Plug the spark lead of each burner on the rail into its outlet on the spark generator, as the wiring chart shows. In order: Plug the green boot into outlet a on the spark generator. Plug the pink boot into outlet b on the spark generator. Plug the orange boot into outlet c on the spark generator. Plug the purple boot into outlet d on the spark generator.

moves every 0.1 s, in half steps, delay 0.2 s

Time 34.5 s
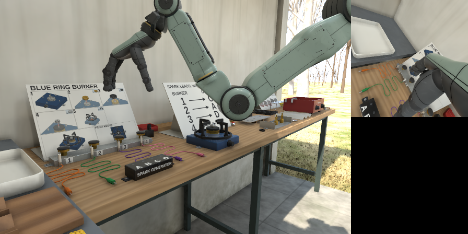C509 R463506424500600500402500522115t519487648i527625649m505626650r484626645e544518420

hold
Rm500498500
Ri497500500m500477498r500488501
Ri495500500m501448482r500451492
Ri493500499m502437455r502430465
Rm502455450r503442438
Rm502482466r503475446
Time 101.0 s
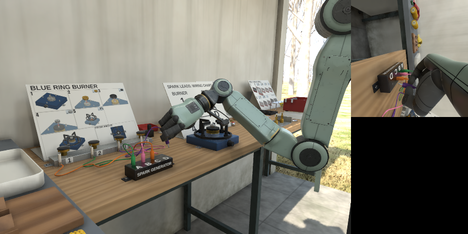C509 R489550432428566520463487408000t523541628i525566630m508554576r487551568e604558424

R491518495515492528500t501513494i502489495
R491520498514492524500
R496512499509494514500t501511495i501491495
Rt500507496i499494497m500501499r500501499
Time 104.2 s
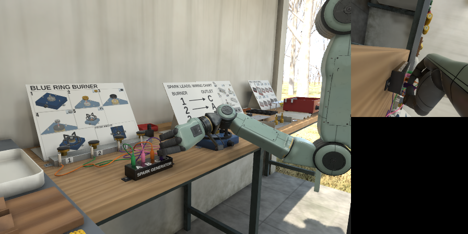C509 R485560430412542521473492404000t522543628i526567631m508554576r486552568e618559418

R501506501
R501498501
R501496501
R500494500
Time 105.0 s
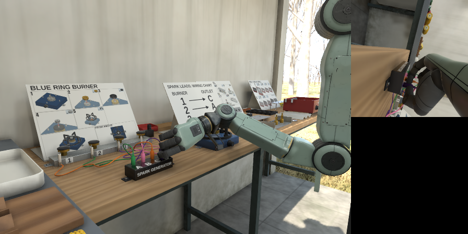C509 R485560430412542521473492404000t523542628i529567632m508554576r486552568e618559418

Rt502509496i498488493
Rt500503499i498495497
R501502501t499500500i499500500
R501502501t500499500i501501500
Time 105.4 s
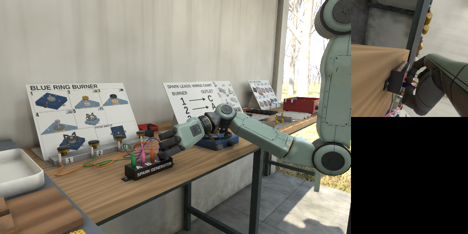C509 R485559430412542521473492404000t523542628i529567632m508554576r486552568e618559418

Ri500502500
R501500499498498496500t500499499
R503494500498498493500t500497499i500503499m500500501
R506484500497500489500t500494500i499508499m500499504r500498504
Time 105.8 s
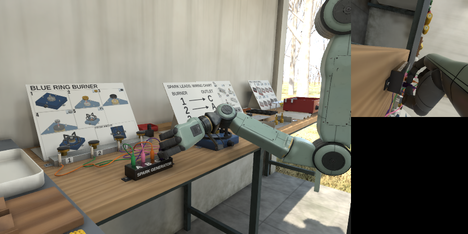C509 R485560430412542521473492404001t523541629i529569632m508554576r486552568e618559418

R510474495495500482500t499493501i498509499m500500507r500499506
R518456489496502472500t499496501i497506500m500500507r500499506
R526440486497504465500t499499500i496502499m500500507r500499506
R529428492496504463500t500501500m500499506r500498505
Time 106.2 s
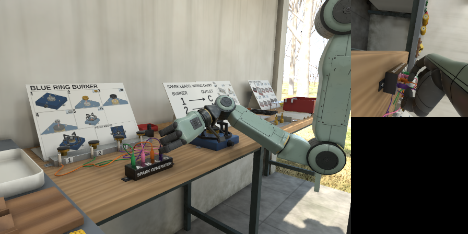C509 R487556430417553519473492404011t523534629i527577631m508553582r487551572e614559420

R530424500494504462500r500498504
R527432506496504466500m500500503r500499503
R522446509498502473500
R516460509498502482500
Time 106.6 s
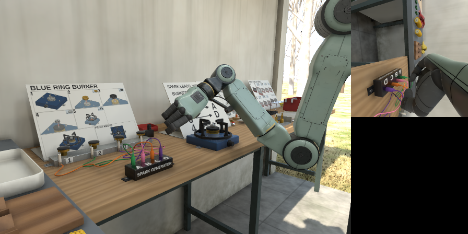C509 R495541428434573520468497405011t522535629i524578630m508552588r487549579e598557426

R510472507498502487500
R504486504498500493500
R501496501
hold
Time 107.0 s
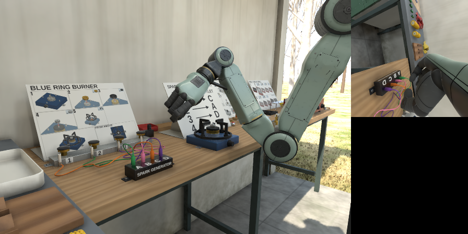C509 R498533430444580519467499406011t522535629i524578630m508553590r487549580e585554431

hold
hold
hold
hold
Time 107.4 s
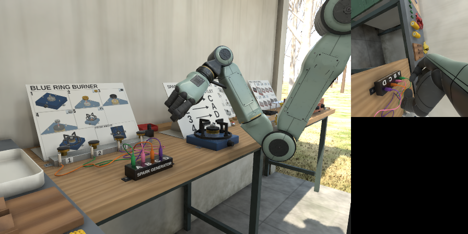C509 R499533430444581519467499406011t522535629i524578630m508553590r487549580e584553431

hold
hold
hold
hold
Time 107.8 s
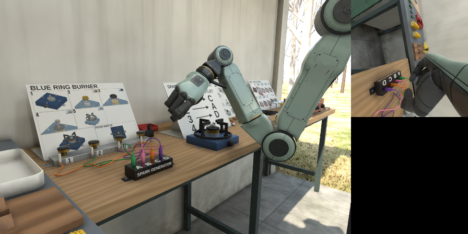C509 R499533430444581519467499406011t522535629i524578630m508553590r487549580e584553431

done
